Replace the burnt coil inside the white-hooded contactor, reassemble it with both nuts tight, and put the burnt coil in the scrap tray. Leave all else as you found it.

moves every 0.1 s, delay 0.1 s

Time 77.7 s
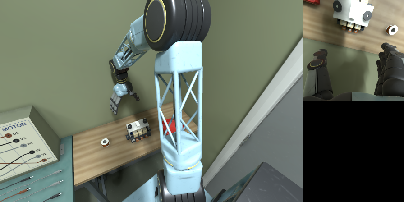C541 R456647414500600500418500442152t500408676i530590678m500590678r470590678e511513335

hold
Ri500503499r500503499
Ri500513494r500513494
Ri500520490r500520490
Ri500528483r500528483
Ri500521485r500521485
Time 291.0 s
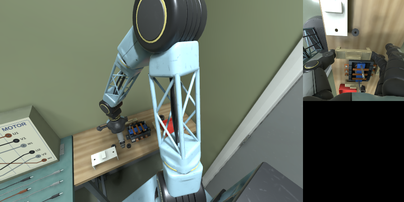C541 R451671369500600500459500591099t500438676i530599675m500560678r470600674e507511329

R530463533i500497501r500498501
R530470534t500526498m500460494
R529479532t500537495i500499500m500444487r500499500e513497494
R524491525t500544493m500435481e510500503
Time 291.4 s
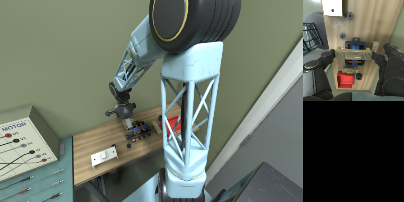C541 R463657381499600500459500591099t500438676i530595676m500560678r470598675e515507318

R516503518t500545492m500434480r500499500e506502510
R508516509m500434480r500497501e502505517
R503528503t500546492e499508526
R501536501e497511531
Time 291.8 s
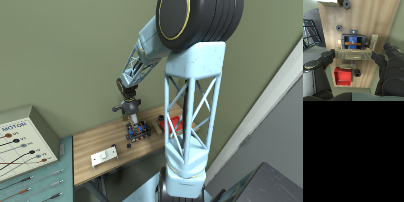C541 R469660388500600499459501591098t500438676i530595676m500559678r470596676e518508322

R500538499e495512532
R499531499501500500500e495511526
R500518499
R501508500
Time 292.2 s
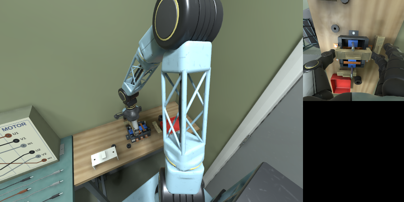C541 R469673387500600500459500591098t500438676i530595676m500559678r470595676e516513334

hold
R500501500
hold
hold
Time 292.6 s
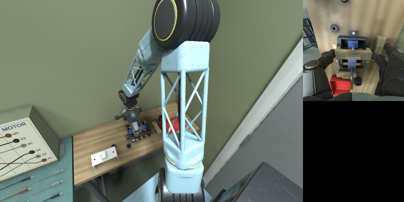C541 R469675388500600500459500591098t500438676i530595676m500559678r470595676e516513336

hold
R499501499
R498502497
R498504497
R499505499
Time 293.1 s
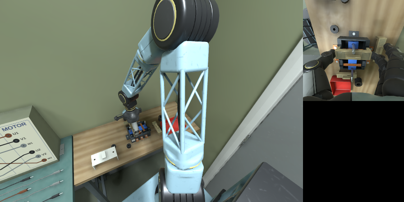C541 R468675387500600500459500591098t500438676i530595676m500559678r470595676e516514336

R500505500
R500505500
R500504500
R500503500
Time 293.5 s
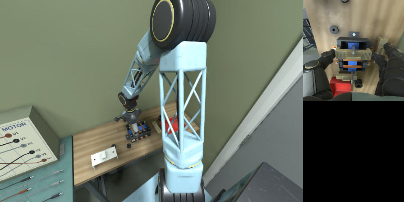C541 R468678387500600500459500591098t500438676i530595676m500559678r470595676e515514338

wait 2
Rt500524499m500464496
R500500500t500499500m500499500
Rm500500501
R500500500m500500501
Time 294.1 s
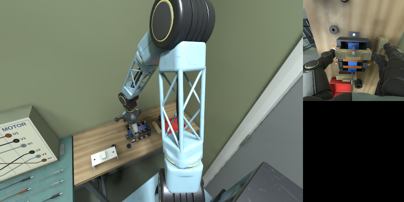C541 R468678387500600500459500591100t500437676i530595676m500560678r470595676e515515339

Rt500500501m500499500
R500497500m500499500
R500488500t500495501i500502499m500504500r500502499
R500477500500499500500t500491500i500514493m500509500r500515492
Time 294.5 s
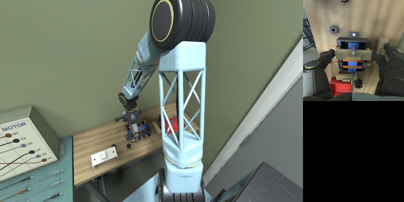C541 R468678387500600500459500591104t500435676i530595676m500562678r470595676e515515338

R500473500500495500500t500490499i500520489r500517491
R500475501500490500500t500494499m500505499r500516490
R500479504500480500500i500515489m500501499r500515489
R500482506500471500500t500500499i500511491r500513490
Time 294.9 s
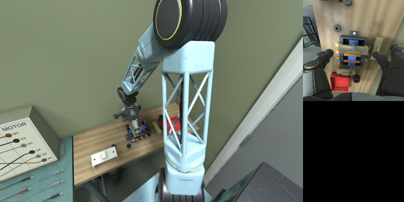C541 R468668387500600500453500588121t500426676i530613666m500570678r470611668e517511330

R498485510500463499500t500502500
R496488515500459499500i500505496r500505496
R494493519499456499500e515508520
R493497523499456500500e517512528
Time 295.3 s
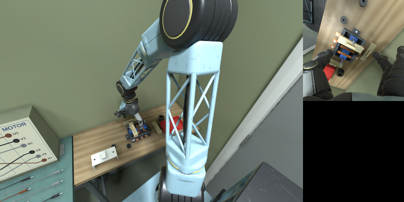C541 R467662391500600501418500557120t500427676i530624658m500570678r470623658e521511329

R490504528500456500500e516517537
R488511531500457500500
R487521532500460500500
R488528531500465500500
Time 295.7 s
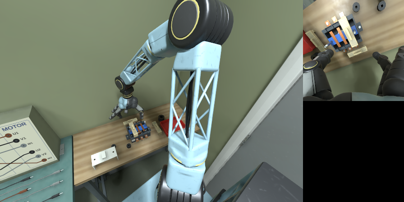C541 R464663401501600500400501498120t500427676i530625657m500570678r470624657e527517344

R490532524501475500500
R493530515501484500500
R496521507501493501500
R499511502
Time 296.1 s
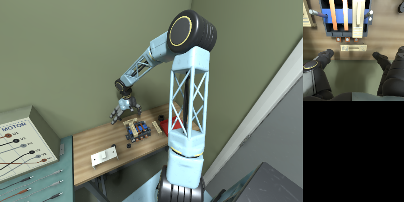C541 R460674411501600499408500461120t500427676i530625657m500570678r470624657e528528361

R500504500501500500500
hold
hold
hold
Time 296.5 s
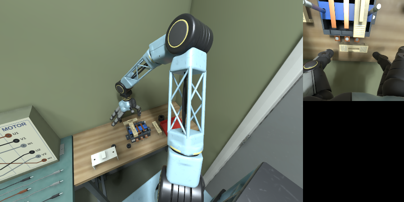C541 R460678412501600500409500459120t500427676i530625657m500570678r470624657e528530363

hold
hold
R500506499
R500513498500501501500
R500519498
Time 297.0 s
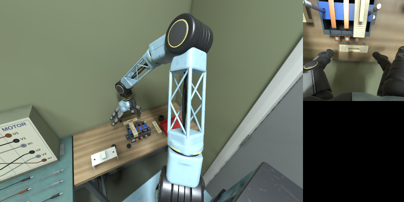C541 R460678412500600500409500459120t500427676i530625657m500570678r470624657e527530363

R500519500
R501518500
R500516500
R500511500
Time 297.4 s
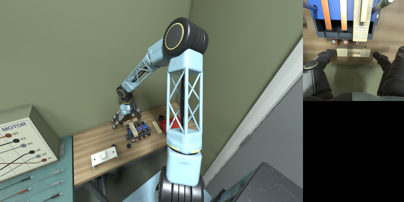C541 R460686412500600500408500460120t500427676i530625657m500570678r470624657e526533367

R500506500
hold
hold
hold
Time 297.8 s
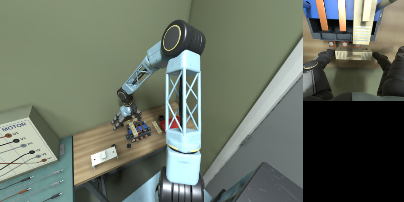C541 R460689412500600500408500460120t500427676i530625657m500570678r470624657e525535369

Rt500503500m500495501
Rt500506500m500492501
Rt500509500m500489500
Rt500510500m500495500
Rt500508500m500496500
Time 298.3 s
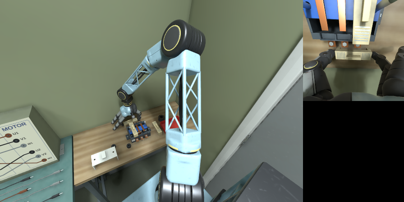C541 R460689412500600500409500460105t500433676i530625657m500562678r470624657e525535369

Rt500502501i500499501m500488500r500499501
Rt500518501i500496503m500461496r500494505
Rt500535497i500493506m500439485r500493506
R500499500t500543495i500493506m500437482r500492506
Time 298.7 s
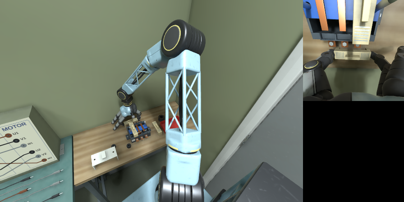C541 R460689412500600500409500460100t500434676i530622659m500557678r470621660e525535369

R500497500t500543494i500492506m500440482r500492506
R500491500t500538496i500492506m500447486r500492506
R500483500t500532498i500492506m500454491r500492505e508493492
R500474500t500525499i500492505m500463494r500492505e510490488
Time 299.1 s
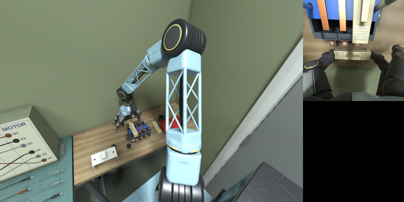C541 R459687412500600500409500460099t500435676i530613667m500557678r470612667e525534368

R501469500t500519500i500492505m500470497r500492505
R501468498500502500500t500516500m500474497r500492505
R502469495500506500500t500515500i500494503m500477498r500492504
R504471490500515500500t500514500m500478498
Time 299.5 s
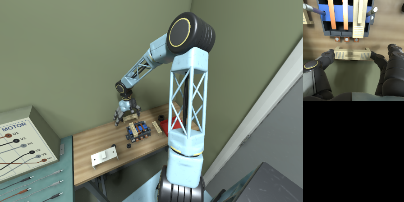C541 R460675411500600500408500461100t500435676i530605672m500558678r470602673e529529362

R507473484499525500500t500515500i500495502m500477498r500496502
R511475479499534500500t500517500i500495502m500474497r500496501
R515477477499540500500t500519500i500495502m500472497r500497501
R518479478500543500500t500522500m500466496
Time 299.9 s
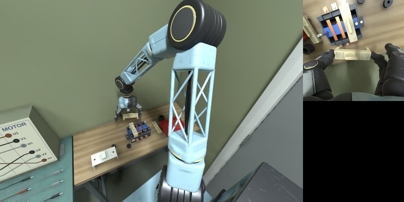C541 R463664404499600500400500498100t500435676i530598675m500558678r470595676e527520348

R521481480500543500500t500533498i500499500m500451490r500502499
R523484484499543500500t500545494m500435480e496484462
R526487487499543500500t500546493m500433478r500501500
R527491491499542500500t500546493i500500501
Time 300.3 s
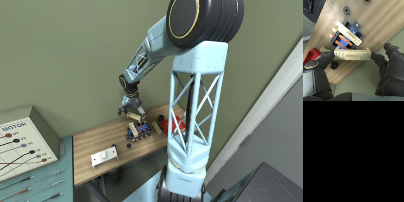C541 R472657397500600501417499555099t500436676i530596675m500557678r470596675e524511330

R526495493499538500500i500499501r500499501
R522502496499530500500
R516509498499521499500
R509518499500512499500
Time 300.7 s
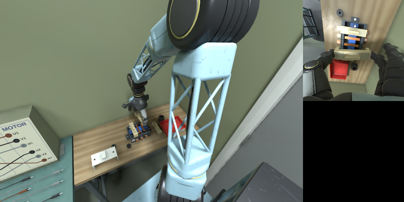C541 R481656394499600500453500588098t500436676i530595676m500557678r470596676e522508321

R503528500
R501536500
R500537500
R500529500
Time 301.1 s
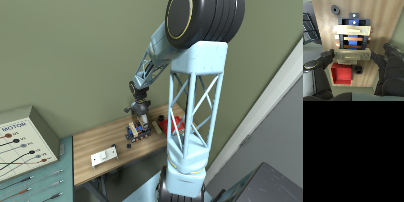C541 R483668394500600500459500591098t500436676i530595676m500557678r470595676e522510328

R500517499
R500508500
hold
R500501500
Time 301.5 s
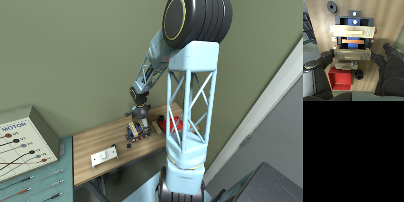C541 R483675394500600500459500591098t500436676i530595676m500557678r470595676e522513336

hold
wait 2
R500501501e504502503
R501502501
R501504501
